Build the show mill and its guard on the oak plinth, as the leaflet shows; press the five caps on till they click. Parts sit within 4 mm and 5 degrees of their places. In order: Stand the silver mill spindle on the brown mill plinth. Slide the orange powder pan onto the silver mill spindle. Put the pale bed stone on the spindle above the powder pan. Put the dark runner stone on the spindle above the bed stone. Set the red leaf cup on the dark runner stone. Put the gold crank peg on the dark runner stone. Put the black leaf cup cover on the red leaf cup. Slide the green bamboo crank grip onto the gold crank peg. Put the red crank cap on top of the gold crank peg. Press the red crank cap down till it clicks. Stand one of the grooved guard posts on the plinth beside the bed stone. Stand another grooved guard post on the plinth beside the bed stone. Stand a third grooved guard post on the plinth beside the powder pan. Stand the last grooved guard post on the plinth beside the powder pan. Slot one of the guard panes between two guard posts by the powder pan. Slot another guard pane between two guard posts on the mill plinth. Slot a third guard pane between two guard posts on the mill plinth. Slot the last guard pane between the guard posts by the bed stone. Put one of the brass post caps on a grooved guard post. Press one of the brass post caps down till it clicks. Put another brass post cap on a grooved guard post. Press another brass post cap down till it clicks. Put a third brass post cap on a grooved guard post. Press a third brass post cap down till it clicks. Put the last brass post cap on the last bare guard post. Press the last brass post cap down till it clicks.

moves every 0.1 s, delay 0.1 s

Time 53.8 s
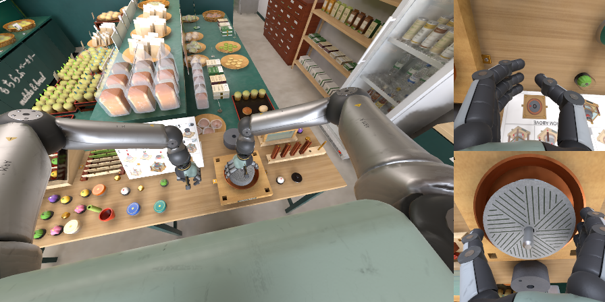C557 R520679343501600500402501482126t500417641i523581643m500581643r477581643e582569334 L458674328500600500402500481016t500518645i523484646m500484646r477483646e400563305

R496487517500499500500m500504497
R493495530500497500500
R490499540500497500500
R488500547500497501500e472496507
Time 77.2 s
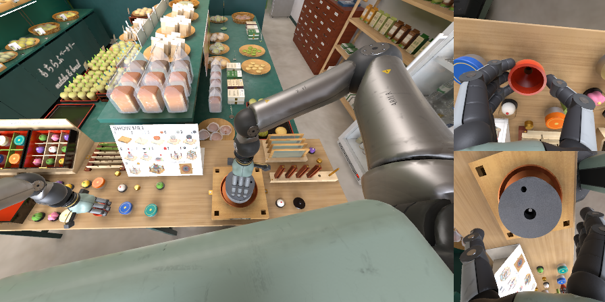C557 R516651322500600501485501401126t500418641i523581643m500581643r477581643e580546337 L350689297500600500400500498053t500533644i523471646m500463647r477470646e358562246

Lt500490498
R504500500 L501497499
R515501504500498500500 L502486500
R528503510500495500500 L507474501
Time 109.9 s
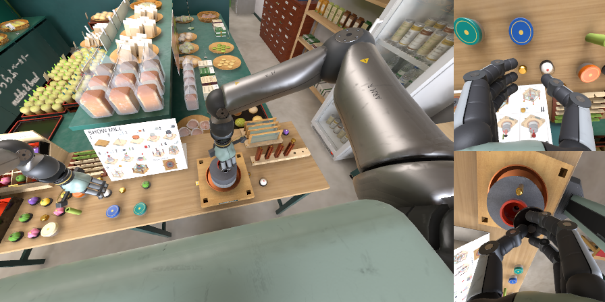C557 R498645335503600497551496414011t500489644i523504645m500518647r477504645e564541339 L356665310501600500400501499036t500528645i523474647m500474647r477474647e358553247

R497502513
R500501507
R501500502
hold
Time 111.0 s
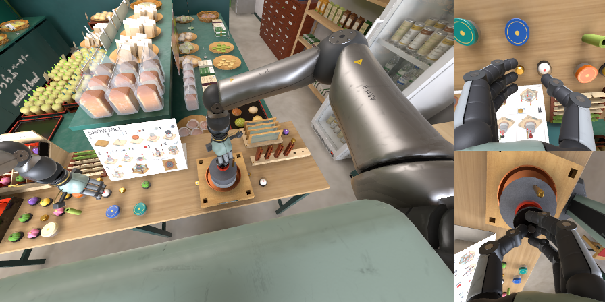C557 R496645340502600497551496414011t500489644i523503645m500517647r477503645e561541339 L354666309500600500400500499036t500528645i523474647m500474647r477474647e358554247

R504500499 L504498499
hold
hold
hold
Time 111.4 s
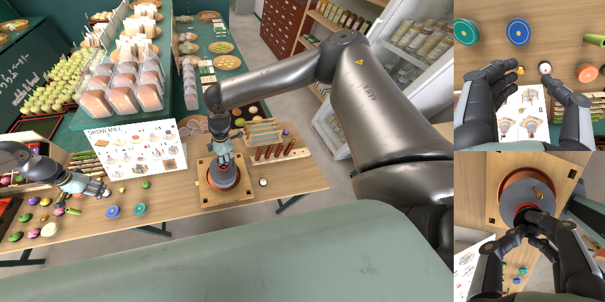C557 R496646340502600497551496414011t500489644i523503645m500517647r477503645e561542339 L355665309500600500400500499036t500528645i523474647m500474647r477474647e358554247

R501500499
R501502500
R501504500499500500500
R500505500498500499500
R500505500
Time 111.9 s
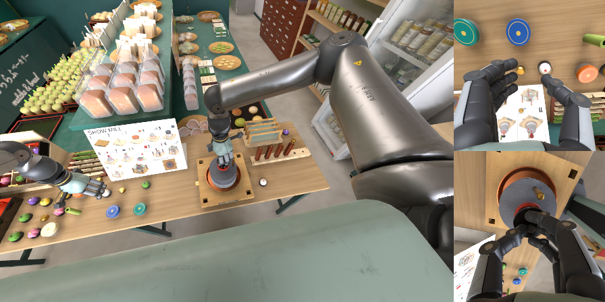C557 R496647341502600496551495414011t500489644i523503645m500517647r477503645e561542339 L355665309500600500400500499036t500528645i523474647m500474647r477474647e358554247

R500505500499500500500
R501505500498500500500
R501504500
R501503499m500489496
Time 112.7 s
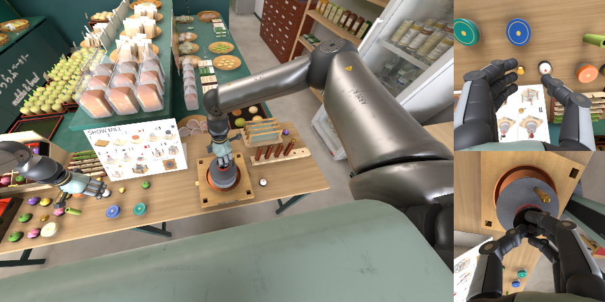C557 R496651341504600493551492415011t500489644i523503645m500517647r477503645e559545339 L355665309500600500400500499036t500528645i523474647m500474647r477474647e358554247

R501503499
hold
R502500499
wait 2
Rt500503499m500494498
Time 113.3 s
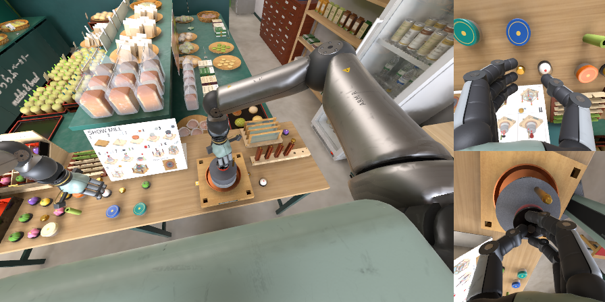C557 R496652341503600493551492415012t500489644i523503645m500518648r477503645e559546339 L355665309500600500400500499036t500528645i523474647m500474647r477474647e358554247

Rt500501500m500499500
Rt500499500i500501500m500501500r500501500
hold
Rt500498500i500502500m500501500r500502500
Rt500498500i500502500r500502500
Rt500494500i500506500m500505499r500506500
Rt500488500i500514501m500507499r500513501
Rt500486501i500514502m500506500r500514502
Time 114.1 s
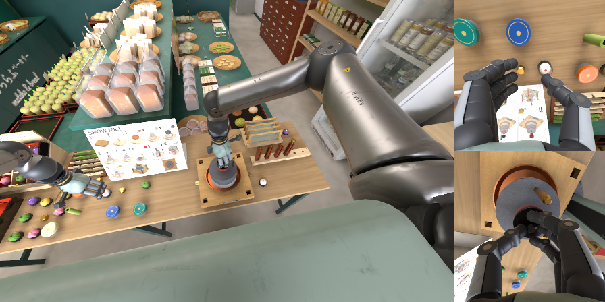C557 R496652341503600493551492415017t500486644i523507645m500521647r477507645e559546339 L355665309500600500400500499036t500528645i523474647m500474647r477474647e358554247

Rt500487501m500502500
Rt500489501i500506501r500506501
hold
R501493500t500500501m500496500 L495500497
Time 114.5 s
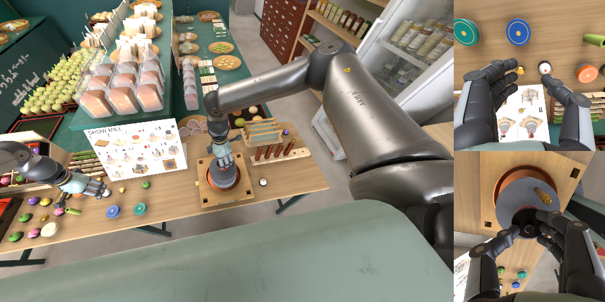C557 R496652341503600493551492415032t500474644i523519646m500524647r477519646e559546339 L355665310500600500400500499036t500528645i523474647m500474647r477474647e358554247

R501481500t500503500i500499500m500498500r500499500 L484504493500500499500
R502472503t500509498i500497499m500496499r500497499 L472507489
R503470510t500501500i500501500m500498500r500501500 L462510485501500498500
R509478518501500500500t500502500i500501500m500499500 L458512483501500498500
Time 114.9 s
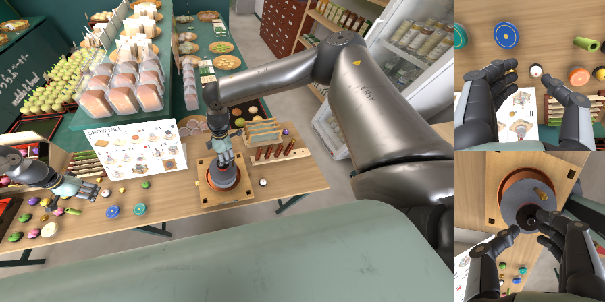C557 R496644342503600493551492415027t500477644i523519646m500521647r477518646e560542339 L345668306502600500400502499037t500528645i523474647m500474647r477474647e358555246

R518490527t500501500i500501500m500499500r500501500 L457512484500500498500
R528502533501500501500t500500501i500501501r500501501e516497499 L460510486
R535510533502500501500t500501500i500499500r500499500e521500498 L466508489500500499500
R540514532502500501500t500504499i500498499m500497499r500498499 L472507490
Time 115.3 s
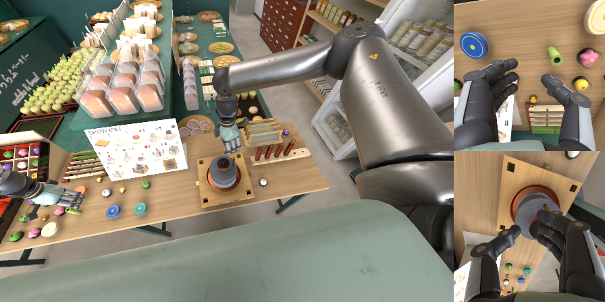C557 R505641355503600495551494414025t500477645i523520647m500520647r477520647e566539338 L327674300505600500400505498037t500528645i523474647m500474647r477474647e359558248

R540515530502500501500t500501500i500501500m500501500r500501500 L478506490500500499500
R538514530502500501500i500501500m500501500r500501500 L483504492
R537515530502500501500 L489504494
R534514527 L495502497
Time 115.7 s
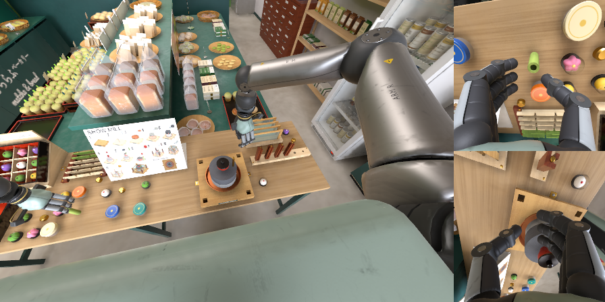C557 R521647369501600497551497414024t500478644i523520646m500520646r477520646e576540337 L317676297507600500400507498037t500528645i523474647m500474647r477474647e360562253

R531513524502500500500 L499500499
R526510520
R522508516
R516506512501500501500
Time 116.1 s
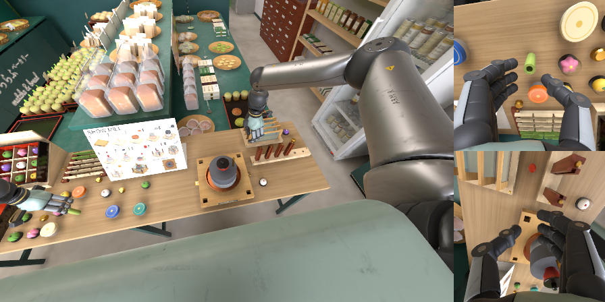C557 R534653379501600499551498414025t500478645i523520646m500520646r477520646e581544336 L316677296507600500400507498037t500528645i523474647m500474647r477474647e360563254

R511504508
R507501504501500500500
R504500501
hold
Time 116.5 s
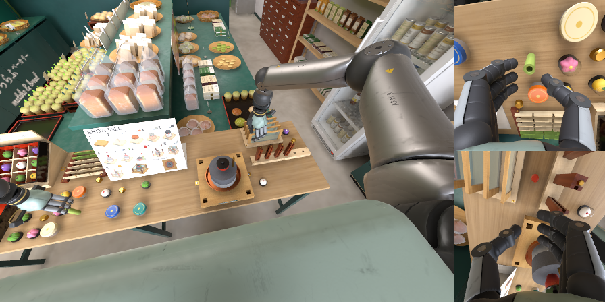C557 R537654383500600500552500414025t500478645i523520646m500520646r477520646e582545336 L316677296507600500400507498037t500528645i523474647m500474647r477474647e360563254

hold
L502505497
L503512496
L503515497
L503514499t500498500i500502500m500502500r500502500
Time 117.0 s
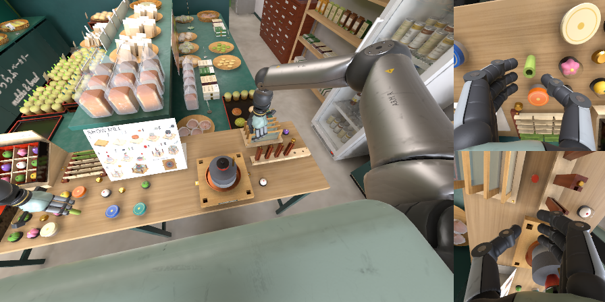C557 R537654383500600500552500414025t500478645i523520646m500520646r477520646e582545336 L316680296507600500400507498037t500528645i523474647m500474647r477474647e361565254

L502511499t500495500i500505500m500506500r500506500
L502509499t500492500i500508500m500509500r500509500
Lt500489500i500511500m500511500r500511500
L502500499t500495500i500505500m500506500r500506500
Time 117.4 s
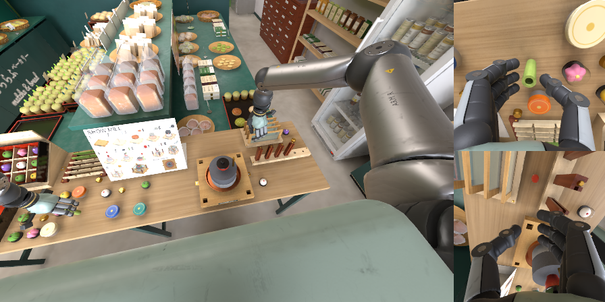C557 R538654383500600500552500414025t500478645i523520646m500520646r477520646e582545336 L317686295507600500400507498029t500524645i523478647m500478647r477479647e362569256

Lt500495500i500505500m500506500r500505500
Lt500499499i500500499m500502499r500501499
L501499499t500495498i500502499m500503498r500502498
Lt500494498m500504498r500502499
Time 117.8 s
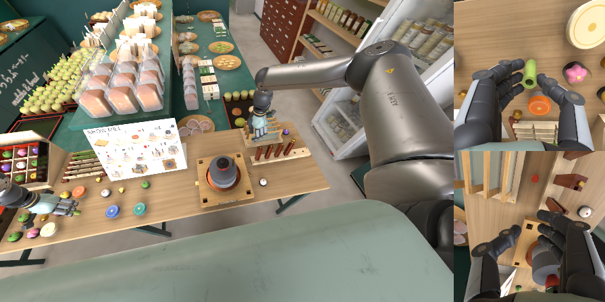C557 R537654383500600500552500414025t500478645i523520646m500520646r477520646e582545336 L317686295507600500400507498018t500519645i523484647m500483647r477486647e362569256

hold
Li500502500m500505499r500502500
hold
Lm500506499
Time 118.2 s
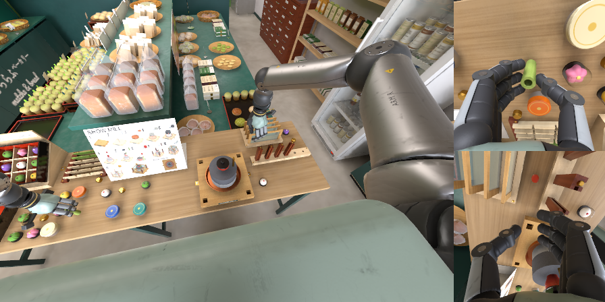C557 R537654383500600500552500414025t500478645i523520646m500520646r477520646e582545336 L317686295507600500400507498017t500517644i523485646m500482647r477487646e362569257

Lm500507498
R501499499500498500500t500497500i500503500m500502500r500503500 L502496499i500501500r500501500
R501499499500487500500t500495500i500505500m500505500r500505500 L504486500
R501499499500475500500 L508476501500501500500
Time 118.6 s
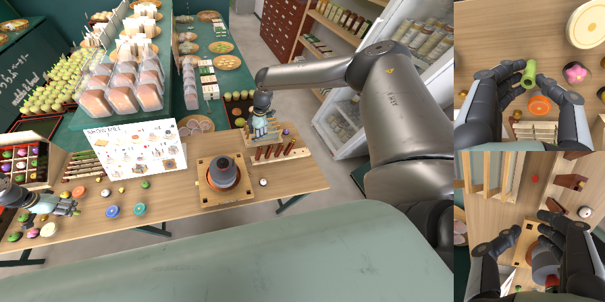C557 R537654383500600500552500415025t500478645i523520646m500521646r477521646e582545336 L317686295507600500400507498017t500517644i523487646m500482647r477489646e362569256

R501499499500469501500e497499501 L521470504500503500500
R502499499500468501500e500504500 L535470507500504500500
R503500499500468500500 L545472510500505500500e494482480
R502500499500469500500e495500501 L549477510500506500500e497486486
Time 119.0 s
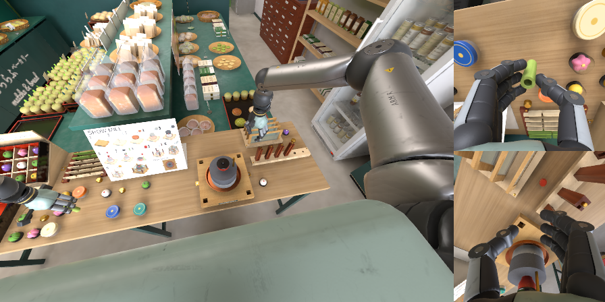C557 R538654383500600500583500444034t500474645i523525646m500525646r477525646e583544336 L325675298507600500400507502017t500517644i523487646m500482647r477489646e359559248

R500499500500469500500e499502501 L550481513500506499500
R501501498500469500500e500506500 L551485512500506499500
R501499499500472500500 L552484512500507500500e500495501
R501498499500476500500 L552484511500507500500
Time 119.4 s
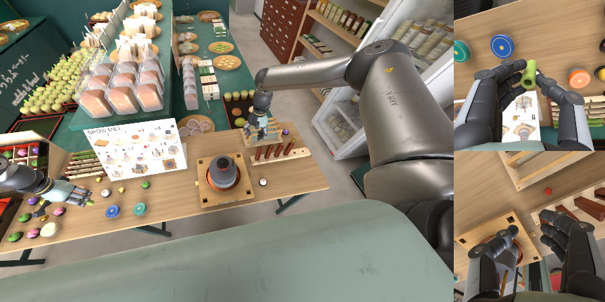C557 R537654383500600500599500489034t500473645i523525646m500525646r477525646e582544336 L346666303506600499401506511017t500517644i523487646m500482647r477489646e357555242

R501498499500481500500e498502501 L553484512500506499500
R501501498500487500500 L552486512500506499500
R502500499e501508500 L552485513500507500500
Re499504501 L552485512499507500500e505494523
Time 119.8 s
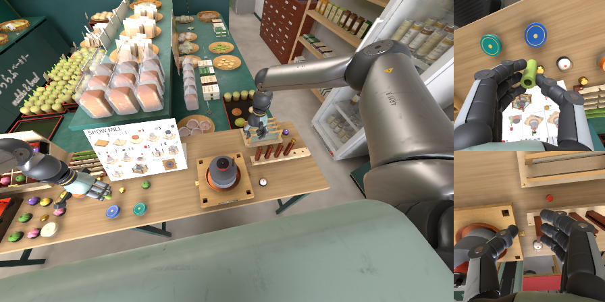C557 R537655383500600500598500518034t500473645i523525646m500525646r477525646e582545336 L368660309506600499402506521017t500517644i523487646m500482647r477489646e357554244

R502500499500500500500 L551485511500507499500e505493526
R501499499 L552486512500507499500e508494530
R501500498 L551487511499506500500e510498534
L552486512500506500500e513496535
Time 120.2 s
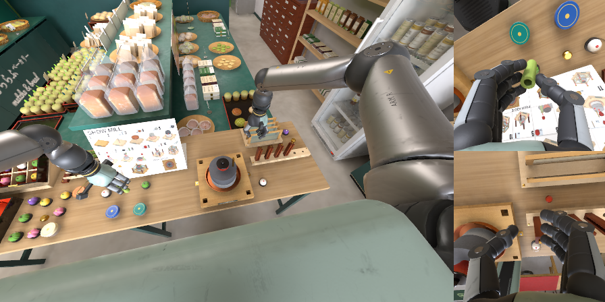C557 R537655383501600500598499519034t500473645i523525646m500525646r477525646e582546336 L390655314506600498405506531017t500517644i523487646m500482647r477489646e359552254

L551486511500507500500e514495536
L551486512500507500500e517496538
L552486512500507499500m500508498e521495539
L551487511500506499500e523494538
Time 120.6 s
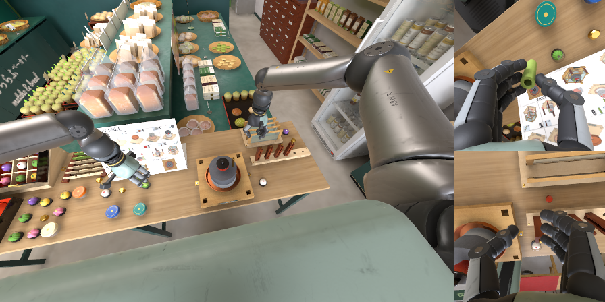C557 R537655383500600500598500519034t500473645i523525646m500525646r477525646e582545336 L413649320505600498409506541017t500517644i523487646m500482647r477489646e365550269

L550487512500506500500e529488541
L551487512500507500500e533484541
L551487512500507499500e536487538
L550487511500506500500
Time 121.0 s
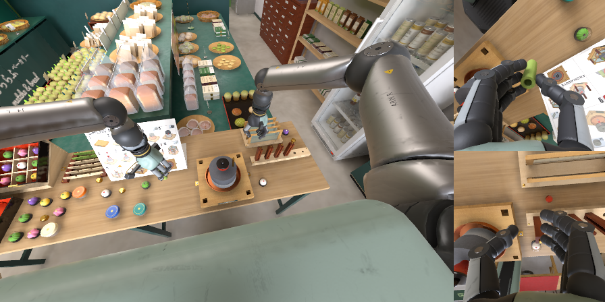C557 R537655383501600500598499519034t500473645i523525646m500525646r477525646e582545336 L435643326505600497413506550017t500517644i523487646m500483647r477489646e377544287

L551486512500507500500e540488534
L551487512500507499500e544482531
L549488512500506499500e545487527
L550487512500506500500e544492524
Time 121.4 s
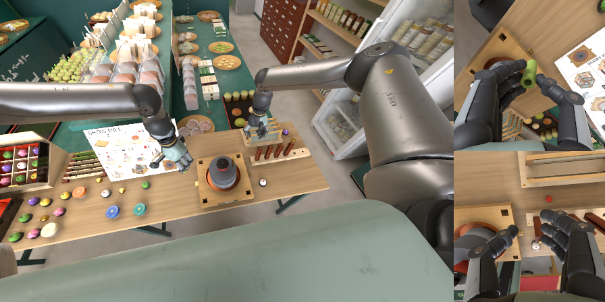C557 R537655383500600500598500519034t500473645i523525646m500525646r477525646e582546336 L458638331505600496419507558017t500517644i523487646m500483647r477489646e394539301

L551487512500507500500
L550488512501507500500
L549489511501507499500
L548489511500506499500
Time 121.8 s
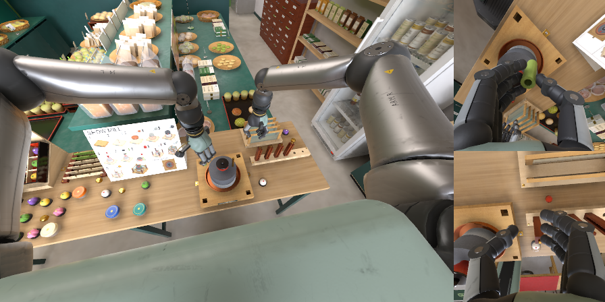C557 R537655383500600500598500519034t500473645i523525646m500525646r477525646e582545335 L480633337504600495425506566017t500517644i523487646m500483647r477489646e414535310

L542491510500505500500
L538492509501505500500
L531494507501505499500e535496503
L524496505500504499500
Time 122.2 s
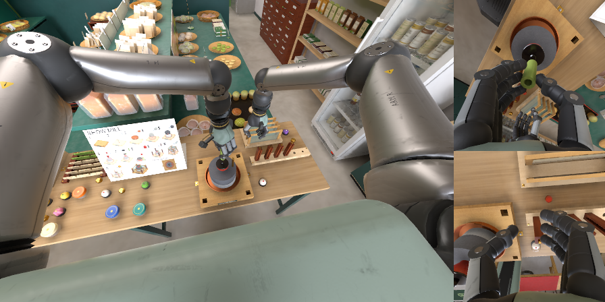C557 R537655383500600500598500519034t500473645i523525646m500525646r477525646e581545335 L499629341504600495431507572017t500517644i523487646m500483647r477489646e433534314

L518497504
L512498502501501500500
L505498500501501500500
hold
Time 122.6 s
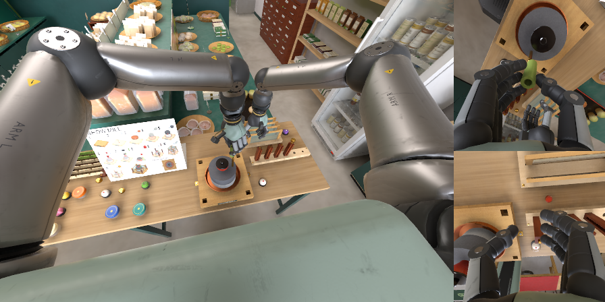C557 R537655383500600500598500519034t500473645i523525646m500525646r477525646e581545335 L508628344504600495434507575017t500517644i523487646m500483647r477489646e442533315

L499499499
Lm500508497
hold
hold
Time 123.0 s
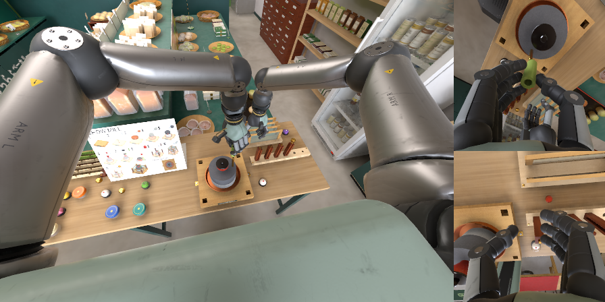C557 R537655383500600500598500519034t500473645i523525646m500525646r477525646e581545335 L509628344504600495435507575017t500518644i523487646m500483647r477489646e443533315

hold
hold
R498499498 L497499498
R497498498 L496500497
hold
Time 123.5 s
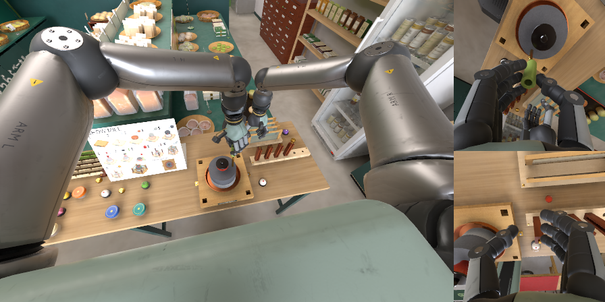C557 R537655383500600500598500519034t500473645i523525646m500525646r477525646e581545335 L508628344504600495435507575017t500518645i523487646m500483647r477489646e443533315

hold
hold
hold
L499500498499500500500
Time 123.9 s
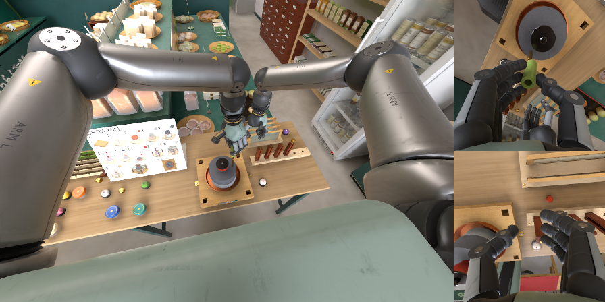C557 R536655383500600500598500519034t500473645i523525646m500525646r477525646e581545336 L508628344504600495435507575017t500518645i523487646m500483647r477489646e442533315

L499502498
L500504497499500499500
L500505496499500498500
L499505497499500499500
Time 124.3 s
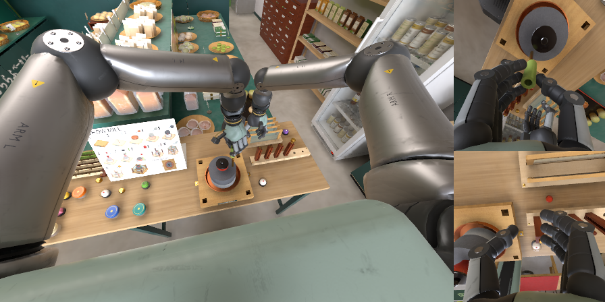C557 R536655383500600500598500519034t500473645i523525646m500525646r477525646e581545336 L508629343505600493435508575017t500518645i523487646m500483647r477489646e442534315

L499504498
L500503498
L500503498
L499503498
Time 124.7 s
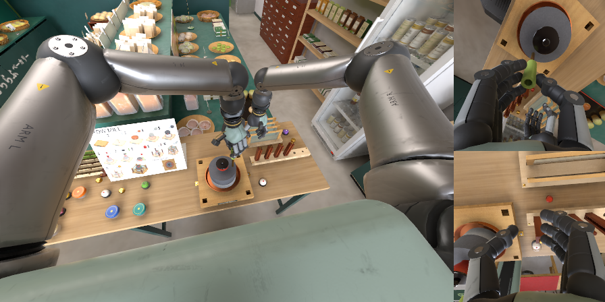C557 R536655383500600500598500519034t500473645i523525646m500525646r477525646e581545335 L508631343506600492435509575017t500518645i523487646m500483647r477489646e442536315

L499504498
L499504498
L499504499
L499503499
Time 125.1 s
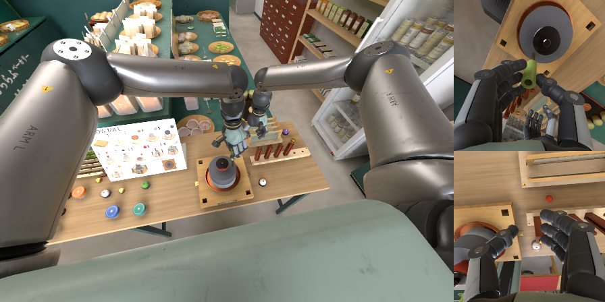C557 R536655383500600500598500519034t500473645i523525646m500525646r477525646e581545336 L509633343506600493435509575017t500518645i523487646m500483647r477489646e442537315

hold
hold
hold
L498509498
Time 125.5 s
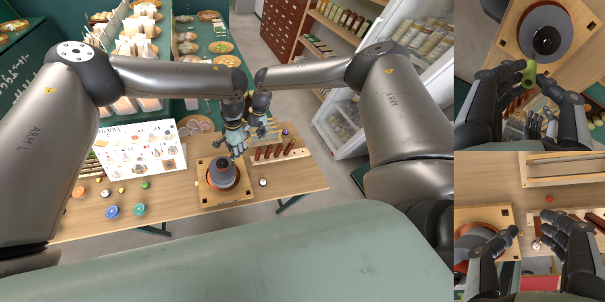C557 R536655383500600500598500519034t500473645i523525646m500525646r477525646e581545335 L509634343506600492435509575017t500518645i523487646m500483647r477489646e442538315

L499519498
L499524498
L499525499
L499523498
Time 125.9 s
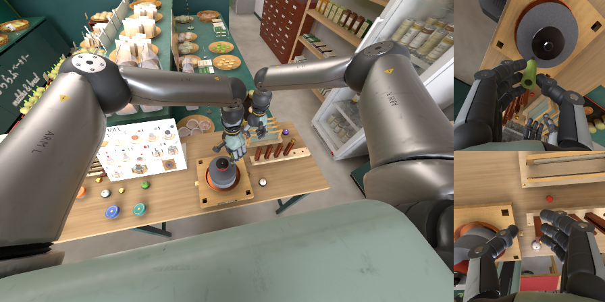C557 R536655383500600500598500519034t500473645i523525646m500525646r477525646e581545336 L508643343505600492435509575017t500518645i523487646m500483647r477489646e443542316

L499519498
L499514498
L499508498
L499503499
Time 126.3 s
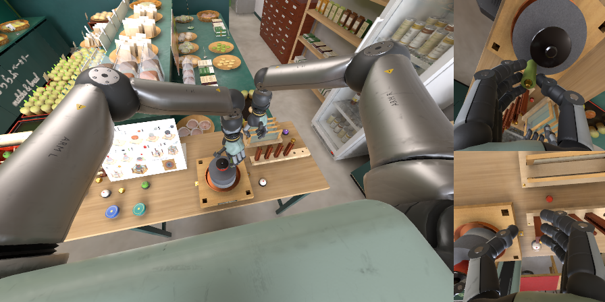C557 R536655383500600500598500519034t500473645i523525646m500525646r477525646e581545335 L508651343506600492435509575017t500518645i523487646m500483647r477489646e444548316

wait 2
L499499498
Lt500497499m500506498
Lt500499500m500502499
Lt500501500m500499500
